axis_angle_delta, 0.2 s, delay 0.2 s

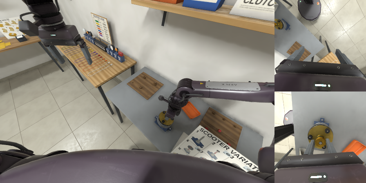R 390 -192 156, 0 0 -100, 88 -47 0, 39. L 450 280 530, 0 0 -100, 0 100 0, 110. Base. Camera 130 4 755, 61 3 -79, 6 -100 0

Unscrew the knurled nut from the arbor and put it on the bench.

right position: 0.1 0.0 0.0; rotation: 0.00 0.00 -1.00 51.2
left rotation: -0.13 -0.98 0.13 0.1
base: 0.0 0.0 0.0
